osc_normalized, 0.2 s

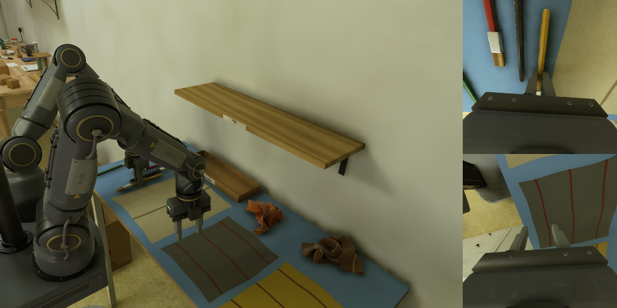R 350 -299 122, 0 1 -100, 99 -17 0, 50. L 430 162 19, 0 0 -100, 1 -100 0, 11. Base. Camera -74 -911 784, 60 64 -48, 75 -66 6

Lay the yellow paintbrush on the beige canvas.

[0.000, 0.000, 0.000, 0.000, 0.000, 0.000, 0.09, -0.003, -0.013, 0.114, 0.000, 0.000, -0.057, 0.99, 0.000, 0.000, 0.000]
